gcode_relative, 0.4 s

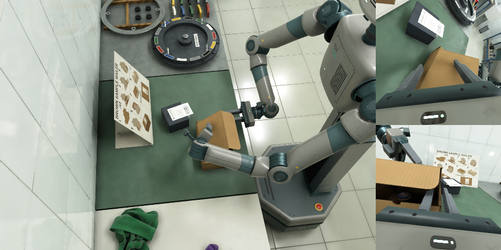R 544 -99 923, 99 0 -11, 0 -100 -1, 30. L 642 -14 930, -17 -70 -70, -63 -46 62, 102. Base. Camera 801 845 2399, -6 -53 -85, -99 11 0

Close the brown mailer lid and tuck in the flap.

T1 G91 G1 X-42.0 Y0.4 Z0.4 A-0.4 B-0.3 C0.0 S29.9
